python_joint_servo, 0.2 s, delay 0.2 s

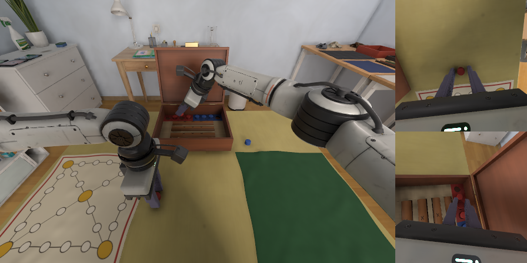R joints 90 0 -92 39 -78 53 -41, 699 76 66, 36 48 -80, 92 -29 24, 20. L joints 87 37 -87 124 88 -92 -3, 345 115 18, 0 0 -100, -100 -1 0, 36. Torso joints 215. Base. Head 0 42. Camera 154 0 431, 74 0 -67, 0 -100 0
right.servo_j([1.572, -0.002, -1.611, 0.677, -1.354, 0.925, -0.723])
right.gripper.move(0.020)
left.servo_j([1.511, 0.652, -1.518, 2.170, 1.539, -1.611, -0.046])
left.gripper.move(0.036)
torso.move(0.215)
base.move(0.000, 0.000, 0.000)
head.move(-0.001, 0.731)

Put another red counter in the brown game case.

right.servo_j([1.523, -0.049, -1.601, 0.572, -1.347, 0.902, -0.798])
right.gripper.move(0.000)
